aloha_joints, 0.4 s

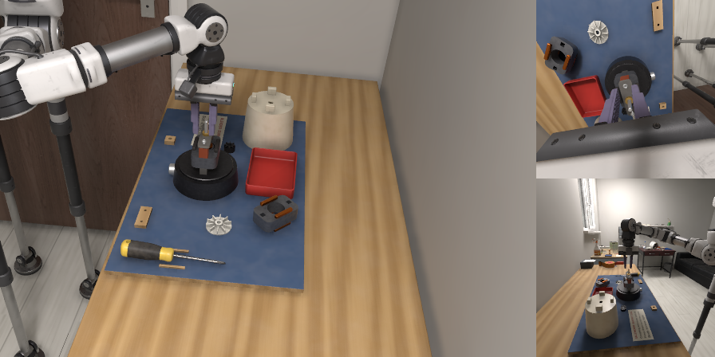R joints 61 99 -76 116 -76 99 -53, 665 -18 179, 0 -1 -100, -94 -33 0, 22. Torso joints 600. Base. Camera 1122 -900 827, -26 75 -61, 92 38 8
[1.067, 1.723, -1.335, 2.018, -1.332, 1.721, -0.919, 0.20, 0.600, 0.000, 0.000, 0.000]

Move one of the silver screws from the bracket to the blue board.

[1.069, 1.712, -1.345, 2.024, -1.344, 1.714, -0.918, 0.20, 0.601, 0.000, 0.000, 0.000]
